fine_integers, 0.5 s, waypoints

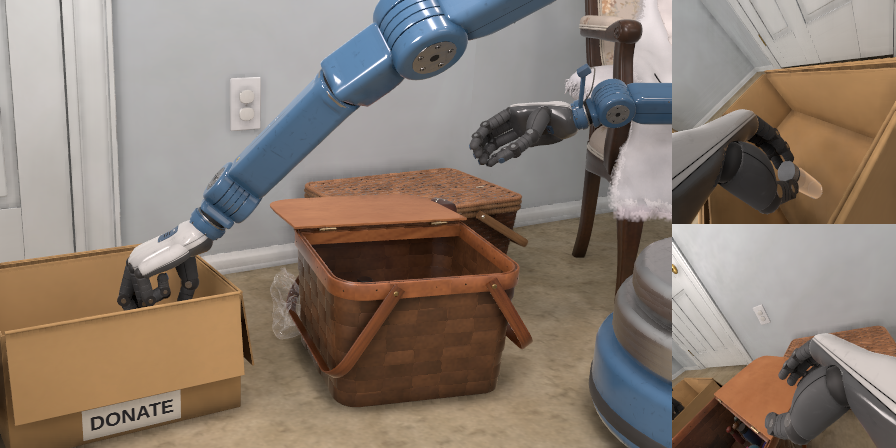R 631 156 395, -2 85 -53, 100 3 2, 62, tips 21 25 177, 30 108 178, 6 108 178, -18 109 173, -39 112 155. L 606 912 156, 2 3 -100, -41 -91 -3, 27, tips 20 -40 176, 33 -89 178, 8 -88 178, -15 -61 79, -31 -60 72. Camera -818 1391 807, 82 -48 -30, -50 -87 3
63103,15554,39465,-15723,-16480,-8941,6213,2133,2477,17683,2960,10830,17797,587,10810,17778,-1754,10855,17274,-3903,11170,15521,60588,91169,15622,-30425,6493,-288,2714,2049,-3998,17628,3321,-8850,17764,792,-8835,17754,-1467,-6060,7947,-3136,-5978,7199

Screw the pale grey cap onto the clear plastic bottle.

63094,15560,39465,-15723,-16477,-8941,6217,2138,2522,17695,2963,10797,17796,592,10750,17768,-1750,10784,17275,-3895,11168,15519,60543,91304,15125,-30431,6482,-275,1175,2358,-7378,16447,3086,-7225,17214,765,-7018,16949,-1422,-6030,7918,-3071,-5975,7184
